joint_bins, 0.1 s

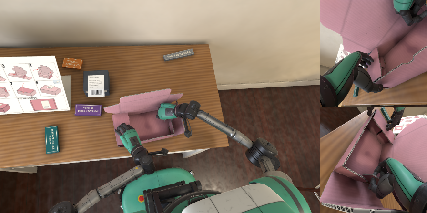R joints 38 30 -54 97 50 -61 -37, 473 -36 38, 23 -14 -96, 19 98 -10, 0, tips 19 38 106, 19 52 107, 6 46 62, -10 43 56, -22 42 51. L joints 30 49 -70 128 -16 -93 71, 398 173 76, 24 34 -91, -96 -5 -28, 77, tips 15 -1 124, 18 -95 125, 3 -91 125, -12 -86 122, -28 -88 109. Torso joints 302. Base. Camera 203 191 1105, 28 -19 -94, -23 -97 13

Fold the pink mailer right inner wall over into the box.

128 128 128 128 128 128 128 0 128 128 128 128 128 128 128 128 128 128 128 128 128 128 128 131 133 132 131 144 134 117 209 128 128 128 128 127 128 128 128 128 128 126 128 128 126 127 128 128 128 128
